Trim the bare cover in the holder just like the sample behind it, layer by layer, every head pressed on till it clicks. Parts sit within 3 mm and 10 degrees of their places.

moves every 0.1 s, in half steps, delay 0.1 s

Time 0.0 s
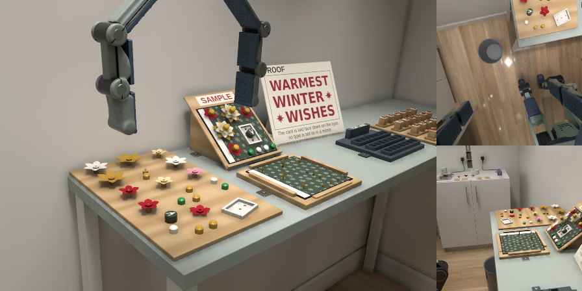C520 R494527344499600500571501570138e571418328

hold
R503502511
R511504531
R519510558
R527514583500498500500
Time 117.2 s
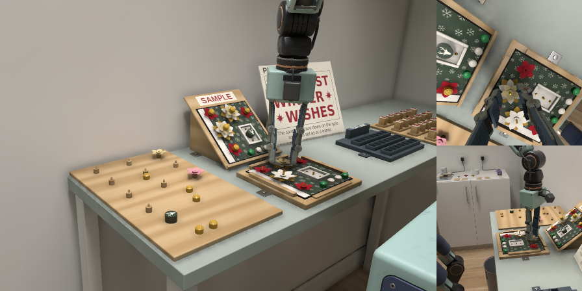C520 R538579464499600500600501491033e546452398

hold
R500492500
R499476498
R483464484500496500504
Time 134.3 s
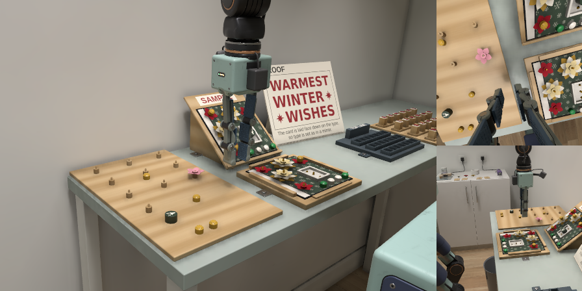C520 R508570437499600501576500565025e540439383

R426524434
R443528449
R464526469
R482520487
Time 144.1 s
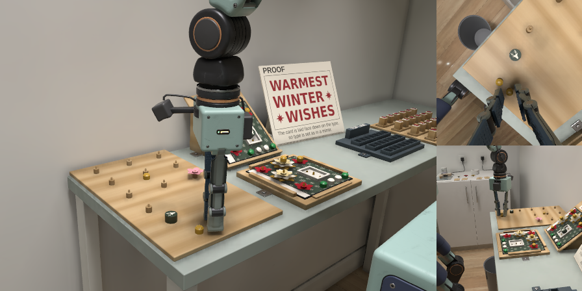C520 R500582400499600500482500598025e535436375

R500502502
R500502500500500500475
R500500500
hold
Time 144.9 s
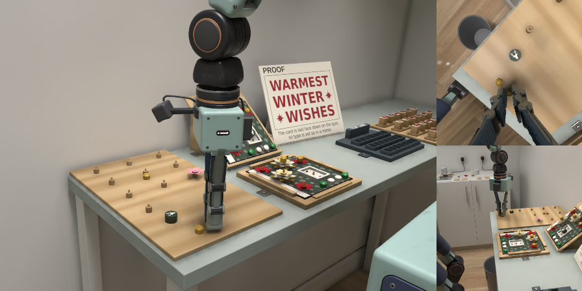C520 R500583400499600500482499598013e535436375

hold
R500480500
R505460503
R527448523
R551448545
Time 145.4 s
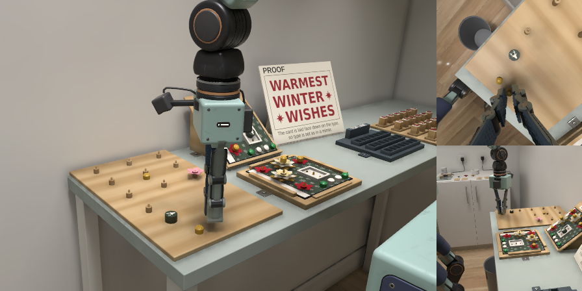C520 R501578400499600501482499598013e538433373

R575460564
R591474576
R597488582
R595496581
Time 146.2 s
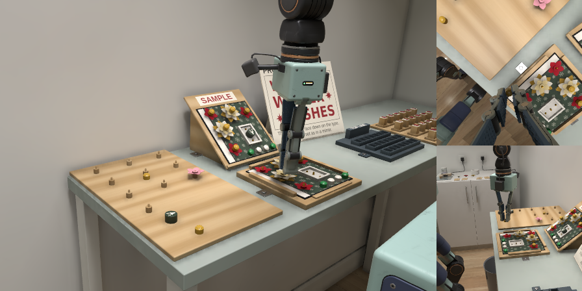C520 R537570430499600500482500598013e562432382

R529532526
R512528509
R502516500
hold
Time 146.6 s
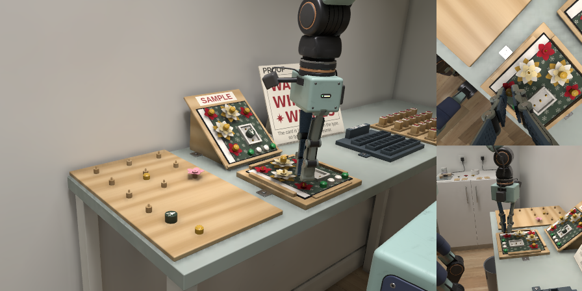C520 R545577437499600500482500598013e565437388

R500500500
hold
hold
R498502500
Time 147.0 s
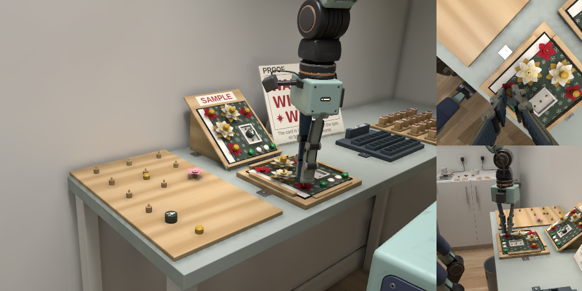C520 R545578437500600501482499598013e565437389

R498504500
R500506502
R502506500
R500506500
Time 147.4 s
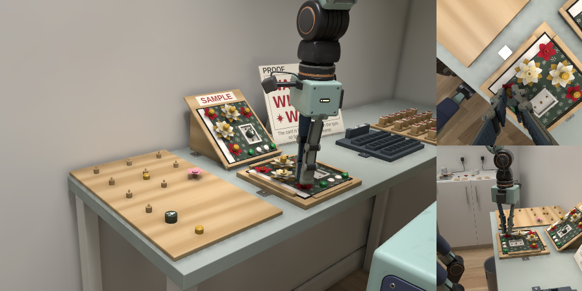C520 R545578437500600501482499598013e565438389

R500508500
R500508500
R500506500
R500500500
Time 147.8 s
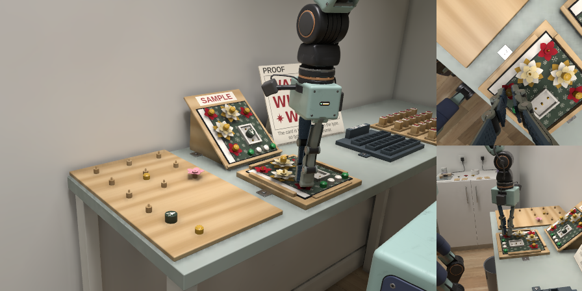C520 R545580437500600501482499598013e565439390

hold
hold
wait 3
R500506500
R500512500
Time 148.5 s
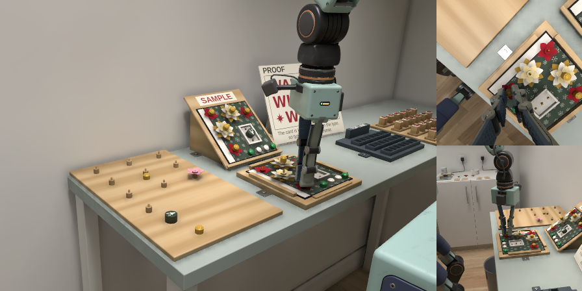C520 R545580437500600501482499598013e565439390

R500516500
R500520500
hold
hold
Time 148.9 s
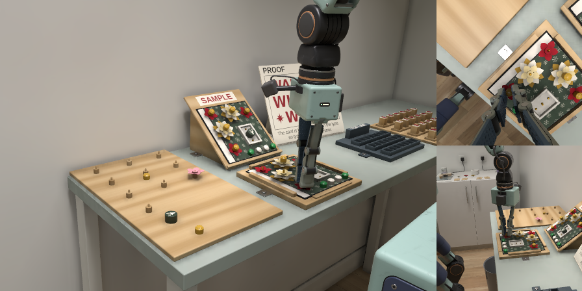C520 R545580437500600501482499598013e565439390

R500510500
R500504500500500500510
R500502500500500500509
hold
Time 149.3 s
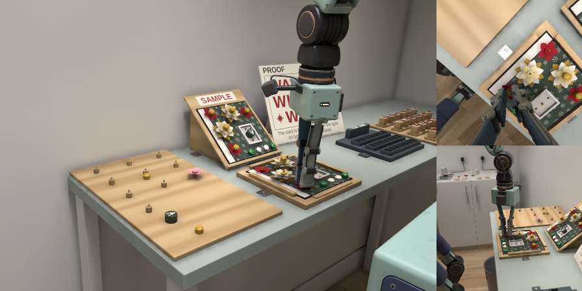C520 R545580437500600501482499598014e565439390

hold
R500500500
R498486500
R495470497500502500503
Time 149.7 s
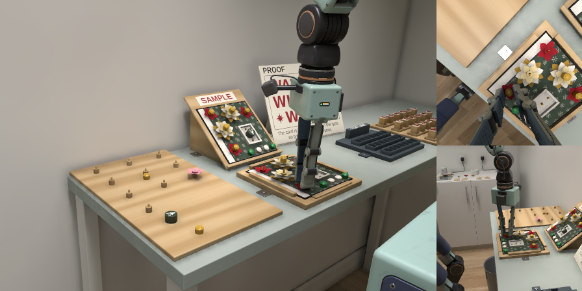C520 R545580437500600501482499598022e565439390

R475460477500508500500
R451462457500516500500
R430472442500526500500
R418482432498534500500
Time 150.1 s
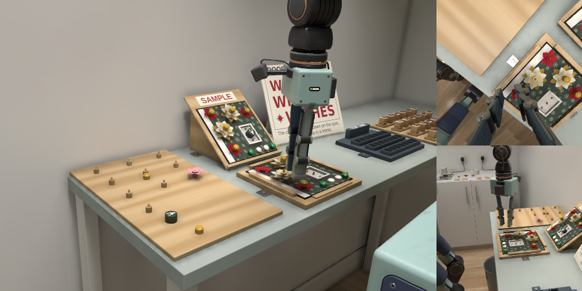C520 R537571431500600501491499600025e562433383

R415490428498536500500
R411494425500538500500
R413500427500538500500
R415508428498538501500
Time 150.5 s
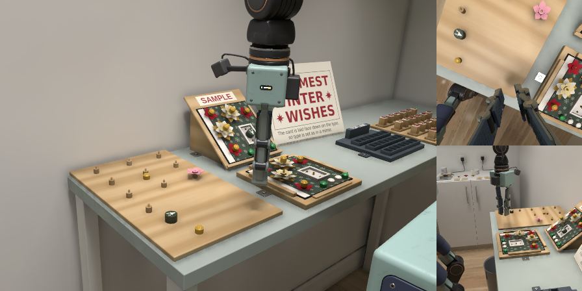C520 R518569415500600501519499598025e550429374

R418514432500536502500
R425518436500536500500
R439524446500534500500
R452528461500528502500
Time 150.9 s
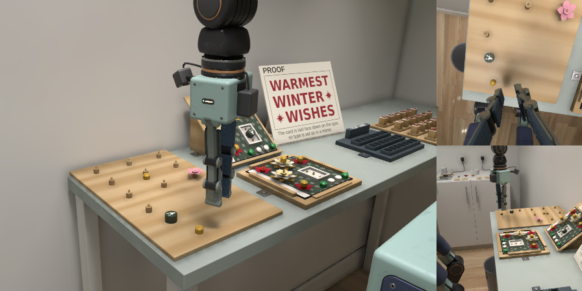C520 R501573400500600501545499589025e538430367

R470526478500520502500
R486520488498512501500
R497512495500506502500
R500504500
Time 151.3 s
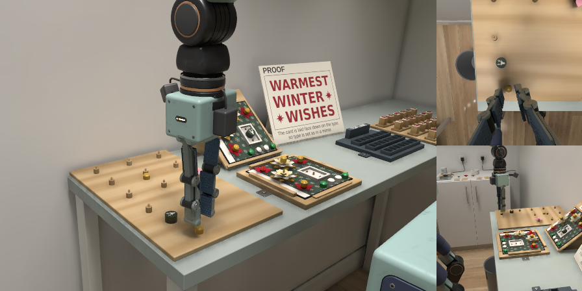C520 R495578395499600500557500582025e530433366

hold
hold
R500508500
R498516500
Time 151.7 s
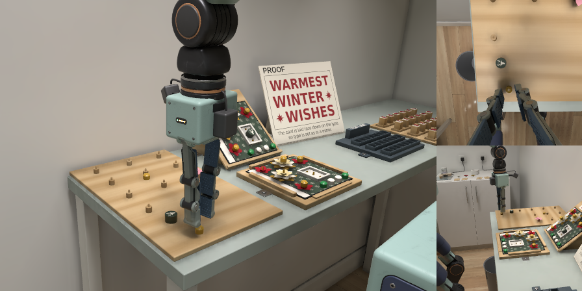C520 R495578395499600500557500582025e530433366

R498518500
R500514500
R500512500
R500508500
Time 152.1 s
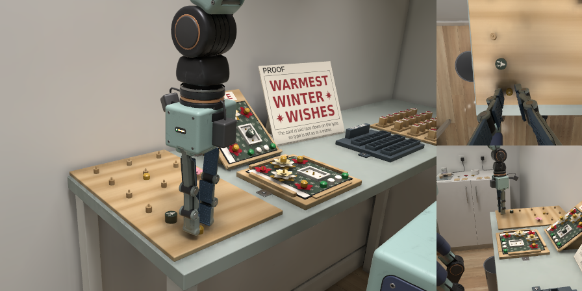C520 R495582395499600500557500582025e528435368

hold
hold
R500500500500500500475
hold
hold
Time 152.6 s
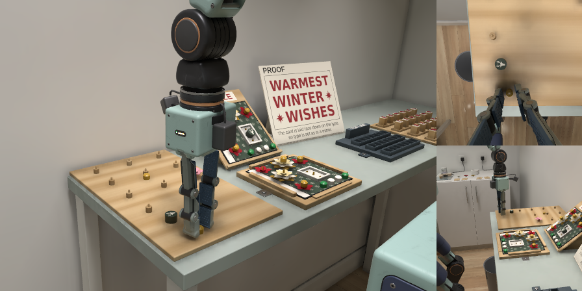C520 R495583395499600500557500582022e528436369

hold
hold
hold
hold
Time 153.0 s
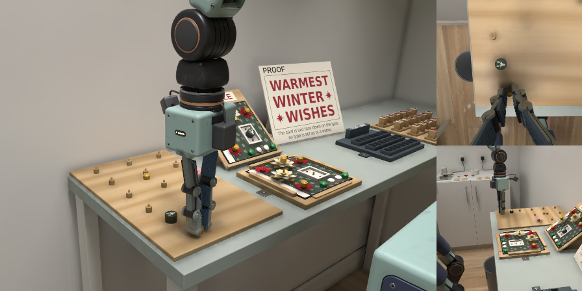C520 R495582395499600500557500582013e528436368

hold
R500482500
R503462503
R518448521
R534446545
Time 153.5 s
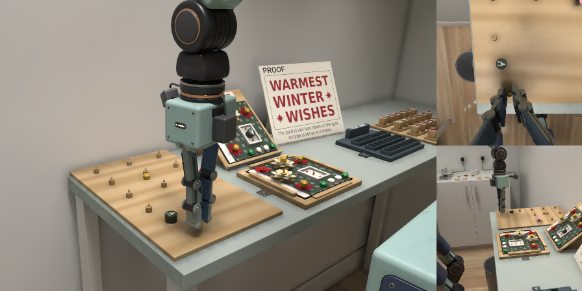C520 R495578396499600501557500582013e530433367

R553454571498500500500
R568468585
R572482592
R572490592
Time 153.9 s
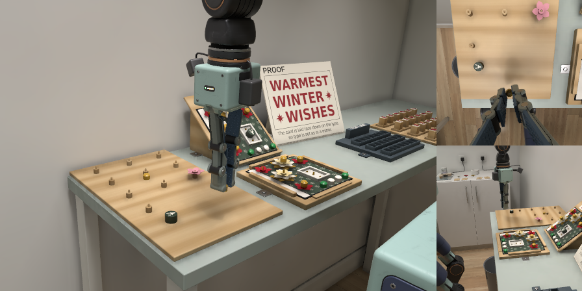C520 R506569410499600500557501582013e541429369

R574498592
R574502592
R571508589
R567514587
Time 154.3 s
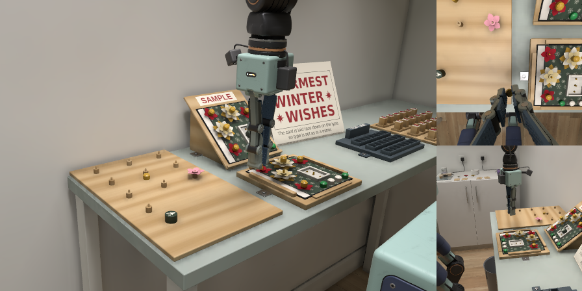C520 R522567430499600499557501582013e549432378

R555522569
R542528554
R523528530
R509524513
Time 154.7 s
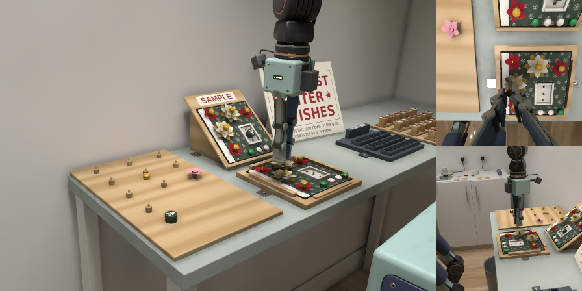C520 R535572446499600499557501582013e554439388

R501514502
hold
hold
hold
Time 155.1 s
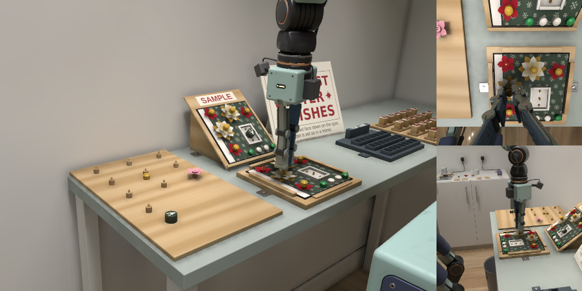C520 R536575447499600500557500582013e554441391

hold
R500502500
R500504502
R500506502
R500506500
R500508500
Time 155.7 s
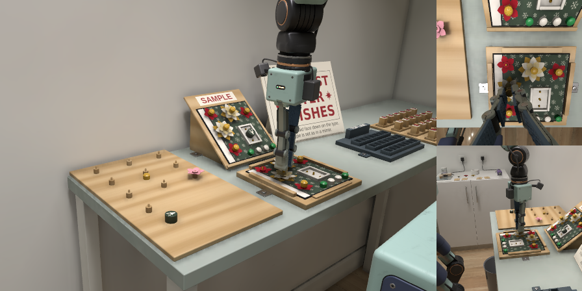C520 R536576448499600500557500582013e554442391

R500508500
R500506500
R500500500
hold
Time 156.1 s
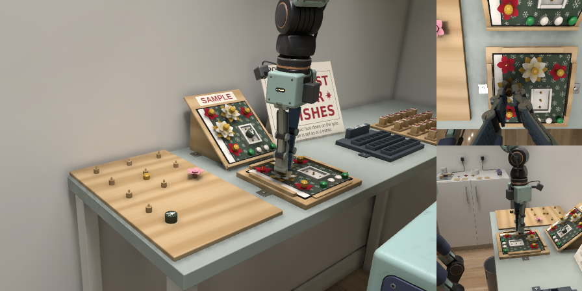C520 R536577448499600500557500582013e554442392

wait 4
R500506500
R500512500
R500516500
R500520500
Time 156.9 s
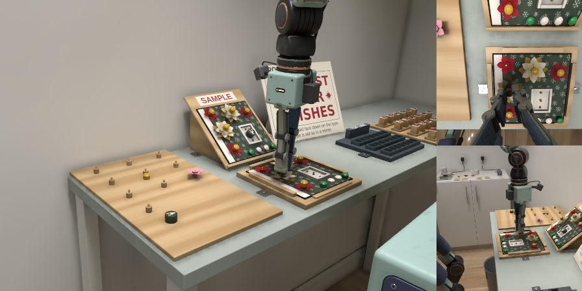C520 R536577448499600501557500582013e554442392

hold
hold
R500510500
R500504500500500500510
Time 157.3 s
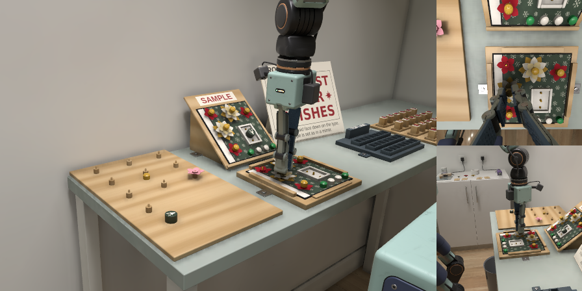C520 R536577448499600501557500582013e554442392

R500502500500500500509
hold
hold
R500496500
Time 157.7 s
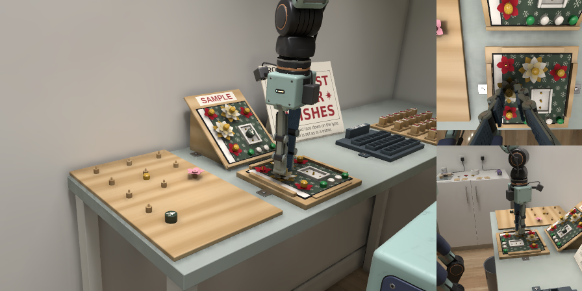C520 R536578448499600500557500582022e554442392

R498482500
R490466500500500500503
R459460498500506500500
R427464496500514500500
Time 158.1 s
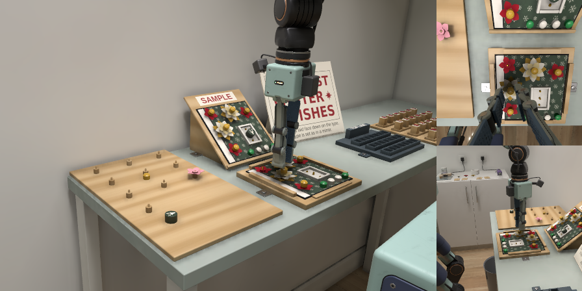C520 R534573447499600501558500582025e554440390

R398474496500522500500
R386482495500528500500
R382492494500530500500
R380498493500532500500
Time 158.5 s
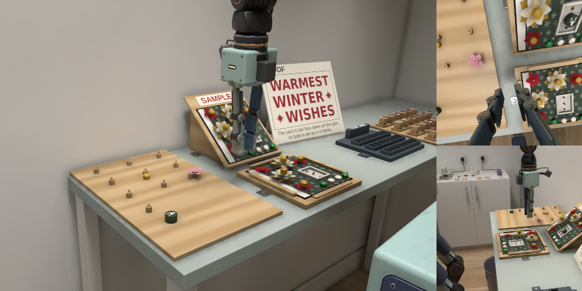C520 R512567446499600500571500570025e543440386

R378504493500532500500
R378510495500532500500
R386518495502530500500
R392522494501530502500
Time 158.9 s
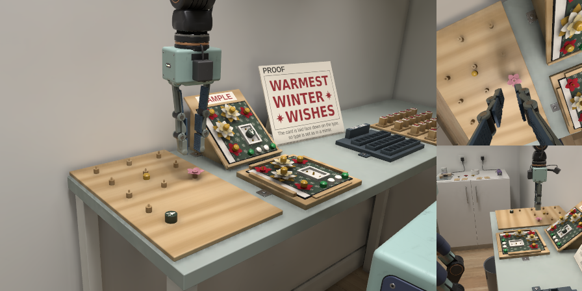C520 R485568445500600500586500551025e528448385

R409528494501528502500
R433532498501524502500
R463530499501516502500
R484524500500510502500
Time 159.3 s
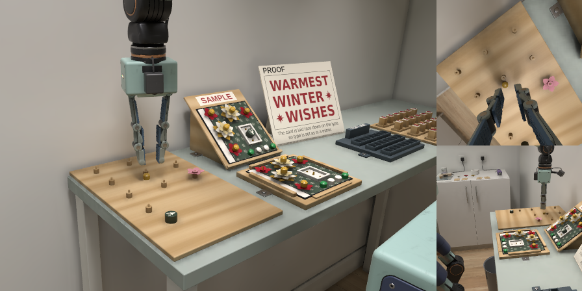C520 R468575444499600500594501533025e516459385

R496514501
hold
hold
R500508500
